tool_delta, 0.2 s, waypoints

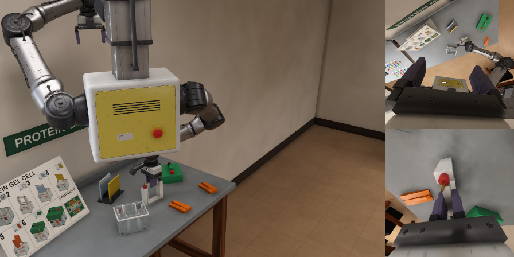R -191 963 1642, 0 100 0, -73 0 68, 14. L -436 288 1689, 0 100 1, 95 0 33, 94. Base. Camera 1069, 0 38 92, 100 -1 0

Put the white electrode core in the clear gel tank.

R500500481500500500487 L500500500
